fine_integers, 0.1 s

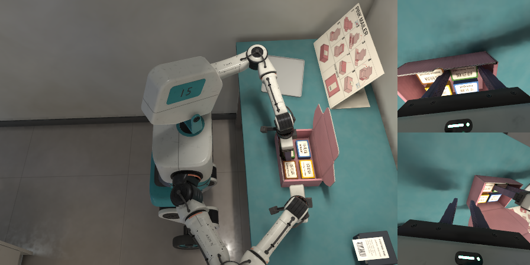R 489 -204 996, 31 40 -86, -7 91 40, 39. L 481 51 907, 21 1 -98, 0 100 0, 89. Base. Camera 149 -613 2329, -4 47 -88, 100 -1 -5
48886,-20414,99613,-33,27535,5982,3891,48058,5067,90745,-51,29308,73,8890,0,0,0

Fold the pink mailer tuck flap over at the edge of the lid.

49036,-20413,100209,573,27900,6471,4191,47883,5112,92796,-51,29306,76,8891,-18,1,0
